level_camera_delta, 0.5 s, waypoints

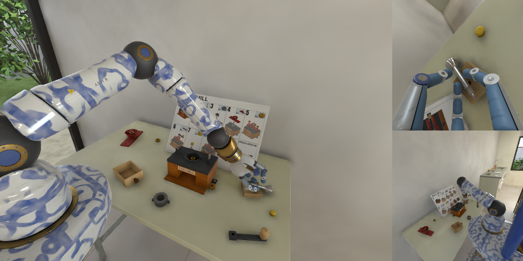R 248 480 499, 66 75 -4, -75 66 6, 24, tips 0 -20 147, 17 10 147, -17 10 147. Base. Camera 530, 2 47 88, 100 -3 0

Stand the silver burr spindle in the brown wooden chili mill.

R487502501498500486501t500500500i501501500m499501500 B500500500
